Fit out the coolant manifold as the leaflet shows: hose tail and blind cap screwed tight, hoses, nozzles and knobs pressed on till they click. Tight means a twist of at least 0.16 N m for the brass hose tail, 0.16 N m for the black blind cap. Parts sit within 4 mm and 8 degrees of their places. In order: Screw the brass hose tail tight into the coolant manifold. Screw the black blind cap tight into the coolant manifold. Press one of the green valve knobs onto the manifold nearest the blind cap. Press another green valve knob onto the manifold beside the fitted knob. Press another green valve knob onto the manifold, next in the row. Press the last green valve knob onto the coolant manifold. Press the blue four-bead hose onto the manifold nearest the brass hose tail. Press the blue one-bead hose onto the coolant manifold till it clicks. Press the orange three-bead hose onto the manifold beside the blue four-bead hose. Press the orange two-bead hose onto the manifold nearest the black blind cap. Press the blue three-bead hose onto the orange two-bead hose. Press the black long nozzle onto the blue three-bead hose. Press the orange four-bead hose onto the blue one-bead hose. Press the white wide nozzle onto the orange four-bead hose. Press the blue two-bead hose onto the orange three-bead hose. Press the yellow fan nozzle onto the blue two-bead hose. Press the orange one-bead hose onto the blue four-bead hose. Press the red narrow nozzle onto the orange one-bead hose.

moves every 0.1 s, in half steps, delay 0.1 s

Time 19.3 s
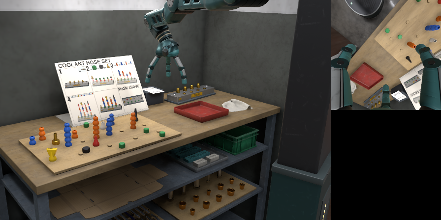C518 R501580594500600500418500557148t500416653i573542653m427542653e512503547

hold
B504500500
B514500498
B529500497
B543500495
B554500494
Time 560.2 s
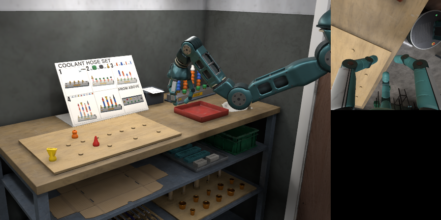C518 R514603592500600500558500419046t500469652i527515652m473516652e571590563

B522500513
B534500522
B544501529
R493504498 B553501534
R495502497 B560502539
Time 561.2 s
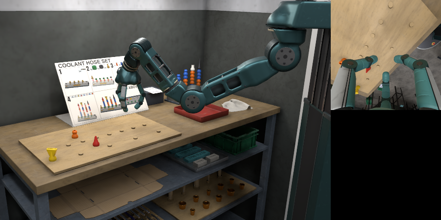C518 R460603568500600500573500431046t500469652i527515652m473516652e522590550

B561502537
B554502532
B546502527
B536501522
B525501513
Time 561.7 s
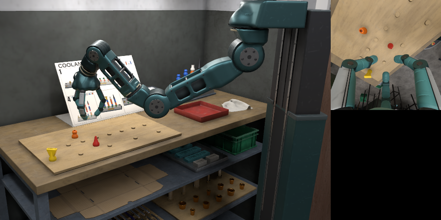C518 R427604545500600500581500441046t500469652i527515652m473516652e491590535

R504498504 B513501506
hold
R506496504
hold
hold
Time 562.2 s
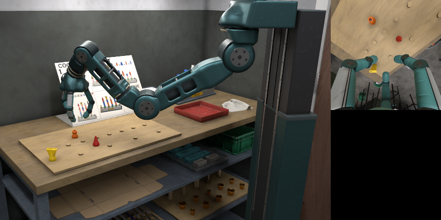C518 R421604541500600500582500443046t500469652i527515652m473516652e484590532

hold
R486508482500492500500 B500500500
R475514465500482500500
R463520447500474500500
R455526435500468500500
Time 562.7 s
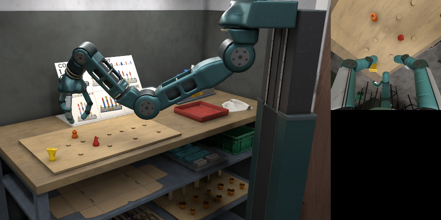C518 R418605538500600500585500448046t500469652i527515652m473516652e484589531

R451530431500466500500
R451530433500466502500
R459536447500472502500
R469540459500478502500
R483544474498488502500
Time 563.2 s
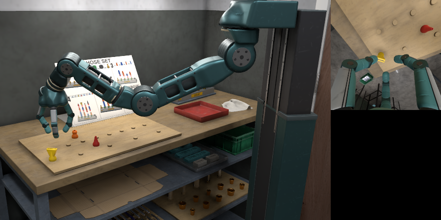C518 R406613522501600501596499474046t500469652i527515652m473516652e482584524

R492540486
R498528496
hold
hold
hold
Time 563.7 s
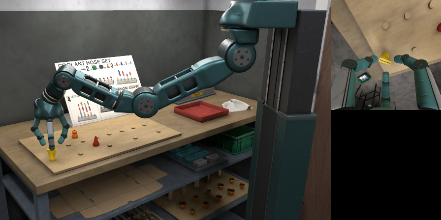C518 R404621518500600500598500479046t500469652i527515652m473516652e483585523

hold
R498518500
R496538500
R496550500
R498548500
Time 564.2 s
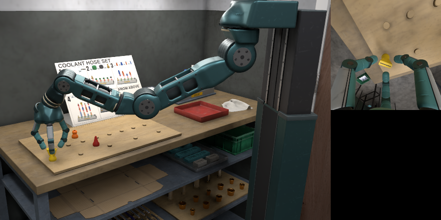C518 R404625518500600500598500479046t500469652i527515652m473516652e483586523

R500540500
R500528500
R500514500
hold
hold
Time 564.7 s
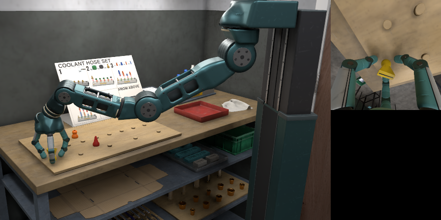C518 R403633518500600500598500479046t500469652i527515652m473516652e485589523

hold
Rt500504500i496498500m503498500
hold
Rt500504500
Rt500504500i496498500m503498500
Rt500504500i496498500m503498500
Rt500504500i496498500m503498500
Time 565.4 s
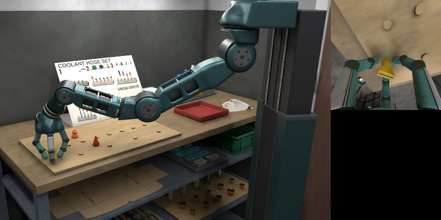C518 R403633518500600500598500479036t500474652i522513652m476514652e485589523

Rt500504500i496498500m503498500
Rt500504500i496498500m503498500
Rt500504500i496498500m503498500
Rt500504500i496498500m503498500
Rt500504500i496498500m503498500
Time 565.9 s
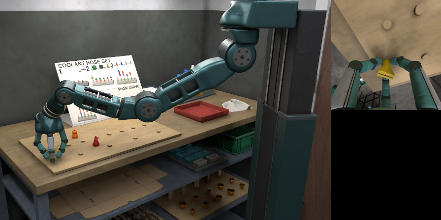C518 R403633518500600500598500479024t500480652i517510652m481511652e485589523

Rt500501500i499499500m501500500
Rt500510495i486492492m513492493
Rt500520488i474485482m526485483
Rt500527483i467481473m533481475
Rt500525485i468482475
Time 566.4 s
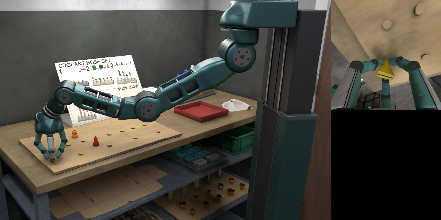C518 R403633518500600500598500479019t500483651i515508651m483510651e485589523

Rm531482477
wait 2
R504488500502504500500
R506480500502510500500
R508482500500522500500
R510492500500532500500
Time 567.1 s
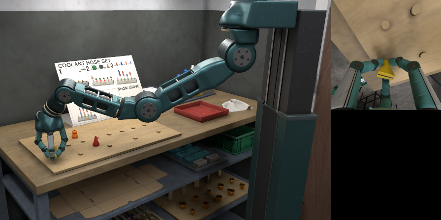C518 R404631518500600500597500476018t500484651i514508651m483510651e485589523

R510500500500538500500
R512502500500538500500
R514500500500538500500
R514500500500540500500
R514500502500540500500
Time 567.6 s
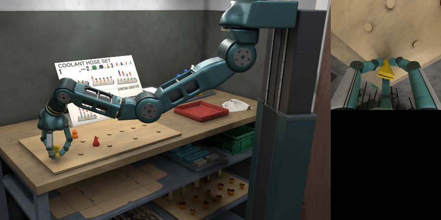C518 R407630518500600500584500446018t500484651i514508651m483510651e485589520

R514502502500540500500
R514502500500538498500
R512500500500538498500
R512498500500540500500
R514500502502540500500
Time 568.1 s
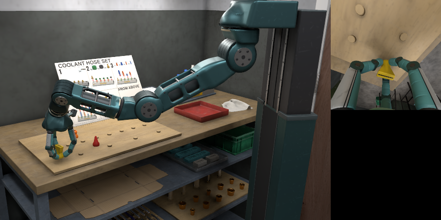C518 R410631518500600499560500420018t500484651i514508651m483510651e484587518

R514502502502538500500
R512500500500536500500
R510500500500530500500
R508500500500522498500
hold
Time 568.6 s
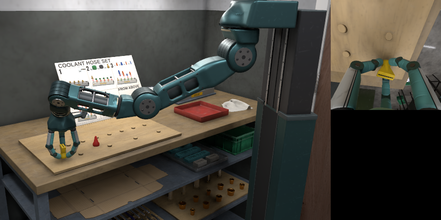C518 R414631518499600500531500405018t500484651i514508651m483510651e483584516

R502500500500504500500
hold
R500500500
R498500500
R498510498498500500500
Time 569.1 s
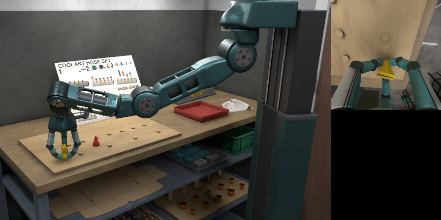C518 R414631518499600500526500403018t500484651i514508651m483510651e483583516

R500520498
hold
R500506500
hold
hold
Rt500519489i475486483m525486484
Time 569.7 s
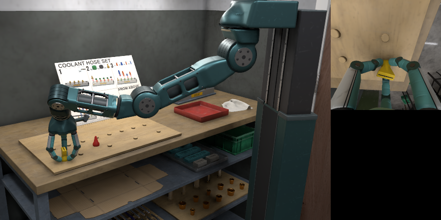C518 R414634518499600499526499403018t500484651i514508651m483510651e483583516

Rt500507497i491495496m509495496
Rt500499500i501500500m499500500
Rt500499500
Rt500498500i501501500m499501500
Rt500498500i502501500m499501500
Rt500494500i506504500m495503500
Rt500487500i512507500m490506500
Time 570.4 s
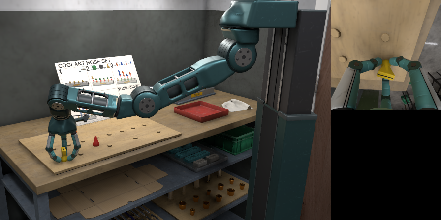C518 R414633518499600499526499403024t500481651i516509651m480511652e483583516

Rt500485501i513508501m488507501
Rt500487501i512507501m489506501
Rt500491501i509505501m492504501
Rt500499500i501500500m501500500
Rt500512497i486492496m515491496
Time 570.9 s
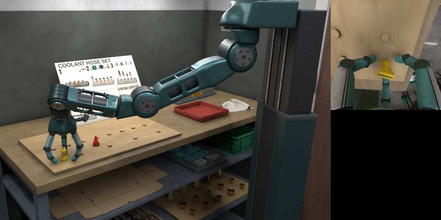C518 R414633518499600499526499403054t500465652i530517652m469518652e483583516

Rt500523492i473484488m528484488
Rt500529488i465480480m535480480
R500498500500498502500t500493503i509505504m492505504
R500496500500492502500t500487506i516509508m485508507
R502498500500484500500t500485506i520512508m481511508
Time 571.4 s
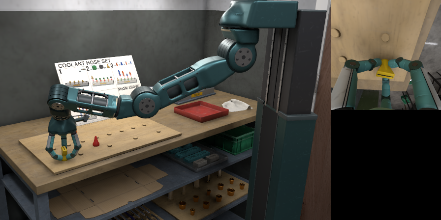C518 R414633518499600499526499404017t500479648i513507646m487508646e483583516

R498496500502474502500t500494502i510506503m489506503
R500498500504468502500t500501500i502501500m498501500
R502500500504464504500t500503499i498499499m502499499
R502498500502464504500i497498499m503498499
R500500500502462502500
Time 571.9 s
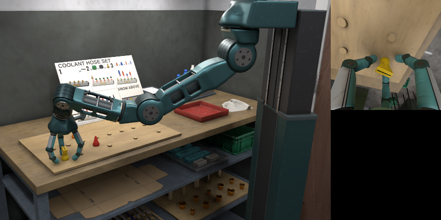C518 R414633518497600501548502412050t500468653i529517653m471517653e487590517

R498500500504462502500
R500500500504462504500
R502500498502464504500
R502500500502464502500
R500498500502464502500
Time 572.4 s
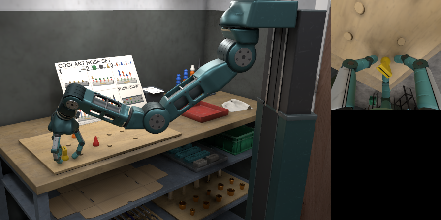C518 R414633518494600502574506433046t500469653i527516652m473516652e491597519

R500500500504464504500
R500500500504464504500
R500500500502464502500
R500500500502466502500
R500504500502472502500
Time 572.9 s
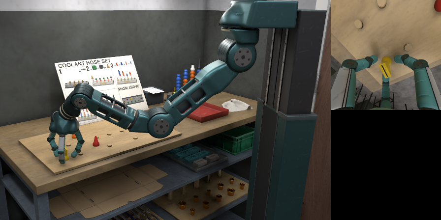C518 R414632518491600503592509461046t500469653i527516652m473516652e495602521

R500504500500480502500
R500502500500490502500
hold
hold
Rt500503500i498499501m502499501
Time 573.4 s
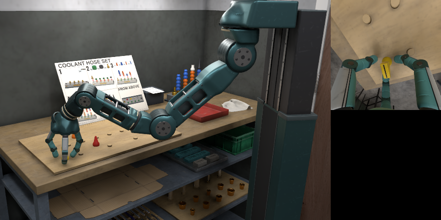C518 R414633518489599503596511476046t500469653i527515652m473516652e496604523

Rt500505500i496498501m504498501
Rt500505500i496498500m504498500
Rt500505500i495497500m505497500
Rt500505500i495497500m505497500
Rt500505500m505497500
Rt500505500i495497500m505497500
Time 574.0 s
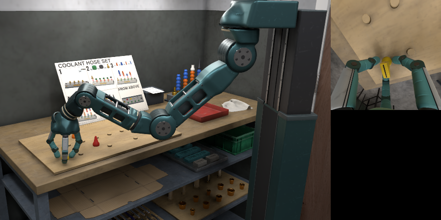C518 R414633518489599503596511475033t500476653i522513653m478513653e496604523

Rt500505500i495497500m505497500
Rt500501500i498499500m505497500
Ri500500499m505497500
Ri500500499m505497499
Rm505497499
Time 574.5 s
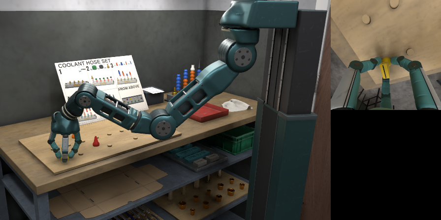C518 R414633518489599503596511475023t500479653i519511653m485509653e496604523

Rt500502499i498499499m502499499
R500500500t500513494i485491493m513492492
R500490500t500522489i474485484m524486483
R500480500m524486483
R500474500t500517491i475485484
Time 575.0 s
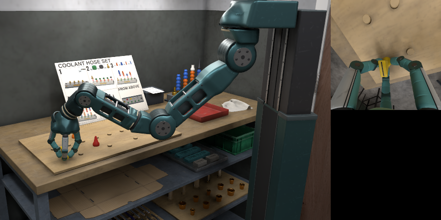C518 R414632518489599503596511475016t500484651i518510652m489506651e496604523

R500474500i474485483
R500484500
hold
hold
R502476514500502500500
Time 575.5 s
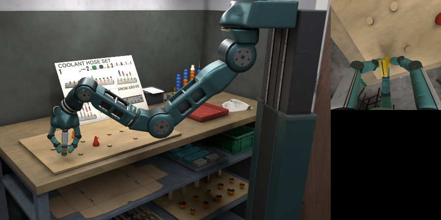C518 R414628518489599503596511475016t500484651i518510652m490506651e495603522

R507448532500504500500
R509424548502506502500i473485483m523489485
R511414556502506502500m523489485
R513410564502506502500t500517491i472484481m524488483
R515418570502508502500t500519490i470483480m526487482
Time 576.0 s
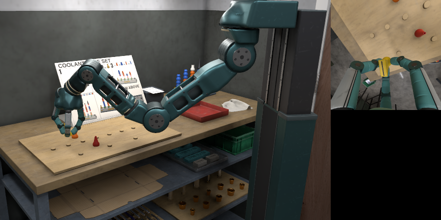C518 R416612528488599504595513472016t500484651i518510652m490506651e491599526

R518434582504516506500t500521488i468481476m528486478
R522450594504522508500t500522487i466481475m530485477
R524472604506528510500t500523486i465480473m530485475
R524488606506530512500m530485476
R522502598506530512500m530486476
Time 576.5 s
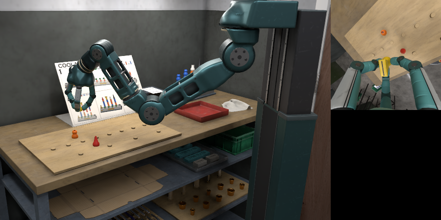C518 R421598551482598510587521456015t500484651i518510652m490506651e488596535

R520506588506528510500m530486476
R515514570504518506500m530486476
R511518550m530486476
R507514526t501522487m530486476
Rt501522487m531486476
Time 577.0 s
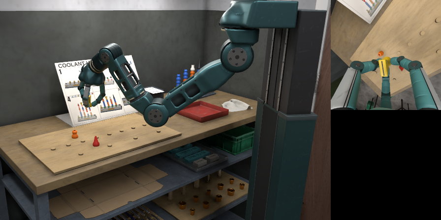C518 R425601570478596516578527443015t500484651i518510652m490506651e493601544

R500500500t501522487m531487477
Rt501522487m531487477
Rt501522487m531487477
Rt501522487i465480472m531487476 B493500500
Rt501522487m531487476 B482500500
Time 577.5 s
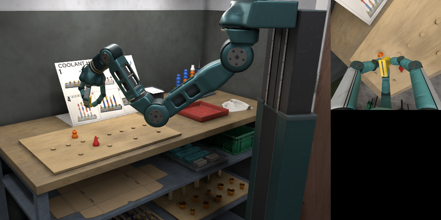C518 R425601570478596516578527443015t500484651i518510652m490506651e493601544

Rt501522487m531487477 B469500500
Rt501522487m531487476 B457500500
Rt501522487m531487476 B447500500
Rt501522488m531488477 B439500500
Rt501522488m531488477 B435500500
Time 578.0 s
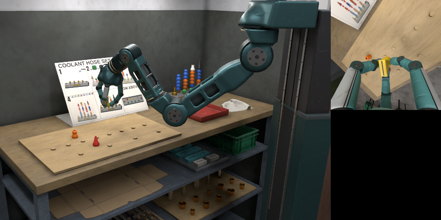C518 R445601574478596516578527443015t500484651i518510652m490506651e510601547

Rt501522487m531488477 B433500500
Rt501522487i465480472m531488477 B435500500
Rt501522487m531488477 B439500500
Rt501522487m531488477 B445500499
Rt501522487m531488477 B454500499
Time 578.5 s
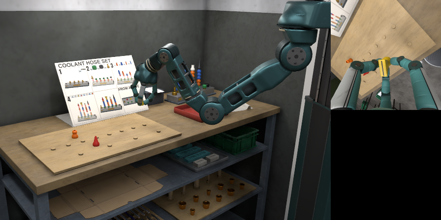C518 R478601579478596516578527443015t500484651i518510652m490506651e543601553

Rt501522487m531488477 B466500500
Rt501522487m531488477 B479500500
Rt501522488m531489478 B491500499
Rt501521488m531489478 B498500491
Rt501521488i464480472m531489478 B501500478
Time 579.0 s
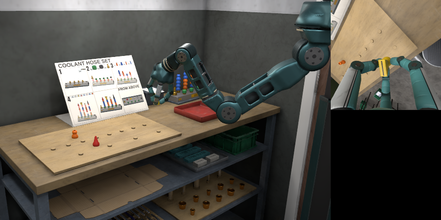C518 R491601582478596516578527443015t500484651i518510652m490506651e559601556

R498502502t501521488i464480472m531489478 B501500462
Rt501521488i464480472m531489478 B500500448
R504498506t501521488i464480472m531489478 B500500437
R502498504t501521488i464480472m531489478 B500500429
Rt501521488m531489478 B500500424
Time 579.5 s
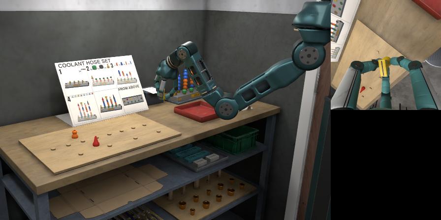C518 R499601607481596520567527431015t500484651i518510652m490506651e561601567

Rt501521488i464480471m531489478 B500500424
Rt501521488i464480471m531489478 B500500426
Rt501521488i464480471m531490478 B500500433
Rt501521488i464480471m531490478 B500500441
Rt501521488i464480471m531490478 B500500453
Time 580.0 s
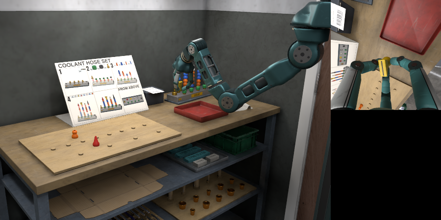C518 R519601643487596524547527416015t500484651i518510651m490506651e569601589

Rt501521488i464480471m531490478 B500500467
R498500496t501521488i464480471m531490478 B500500483
Rt501521488i464480471m531490478 B505500495
R498500497t501521488i464480471m531490478 B516500501
Rt501521488i464480471m531490478 B532500501
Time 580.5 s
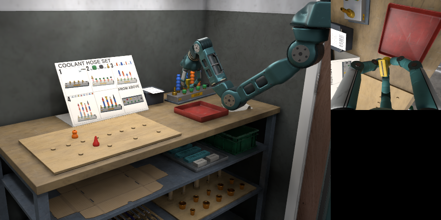C518 R526601653489596525540527412015t500484651i518510651m490506651e573601596

Rt501521488i464480471m531490478 B546500501
Rt501520489i464480471m531491479 B555500500
Rt501520489i464480471m531491479 B558500500
Rt501520489i464480471m531491479 B555500500
R503496498t501520489i464480471m531491479 B546500500
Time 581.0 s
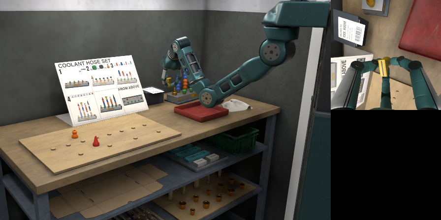C518 R501602661489596525540527412015t500484651i518510651m490506651e551601604

Rt501520489i464480471m531491479 B533500500
Rt501520489i464480471m531491479 B516500500
Rt501520489i464480471m531491479
Rt501520489i464480471m531491479
Rt501520489i464480470m531491479
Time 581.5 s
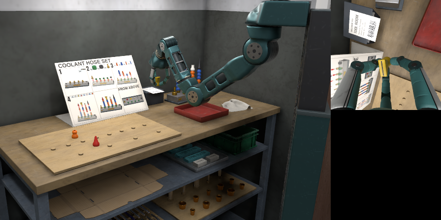C518 R490601665489596525540527412015t500484651i518510651m490506651e537601609

Rt501520489i464480470m531491479
Rt502520489i464480471m531492479
Rt502520489i465481472m531492479
Rt502520489i465481472m531492479
Rt502520489i465481472m531492479
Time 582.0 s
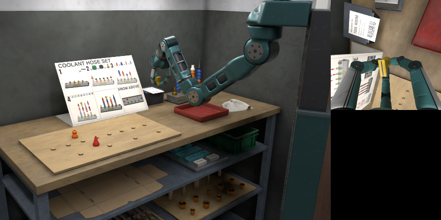C518 R491601665489596525540527412015t500484651i517510651m490506651e537601609

Rt502520489m531492479
Rt502520489i465481471m531492479
R502494508t502520489i465481471m531492479
R514472524500504500500t502520489m531492479
R526452545500508500500t502520489i465481472m531492480
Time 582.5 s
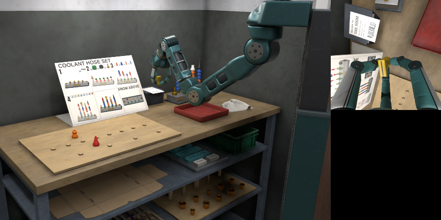C518 R491600666489596525540527412015t500484651i517510651m490506651e537601609

R538442564500510500500t502520489i465481472m531492480
R545444580500512500500t502520489i465481472m531492480
R551454591500516500500t502520489i465481472m531492479
R554470596500516500500t502520489m531492479
R555486597501514502500t502520489m531492479
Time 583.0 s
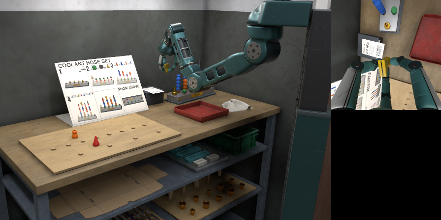C518 R502587685492596526530527408015t500484651i517510651m490506651e539589622

R556494599503512501500t502520489m531493479
R556500599502512499500t502519489m531493479
R556500599502514499500t502519490i465481472m531493480
R556500599501514502500t502519490i465481472m531493480
R556500599503514501500t502519490i465481472m531493480
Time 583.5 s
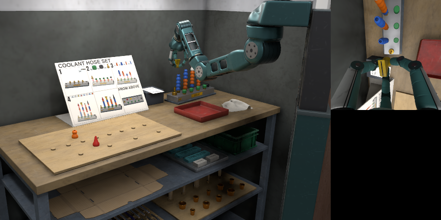C518 R517586711496596526519526405015t500484651i517510651m490506651e547580635

R555500597503516501500t502520489m531493479
R549506587503514501500t502520489i465481471m531493479
R537514566503508501500t502520489i465481471m531493479
R523518542t502519490i465481472m531493480
R509512520t502519489i465481472m531493480
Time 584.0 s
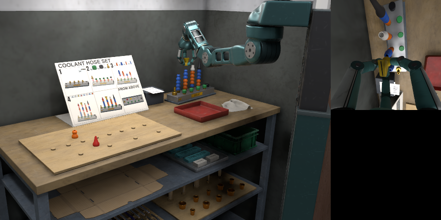C518 R530588732498596527509527404015t500484651i517510651m490506651e555566644

Rt502519489i465481472m531493480
Rt502519489i465481472m531493480
Rt502519490i465481472m531493480
Rt502519490i465481472m531494480
Rt502519490i465481472m531494480
Rt502519489i465481472m531494480
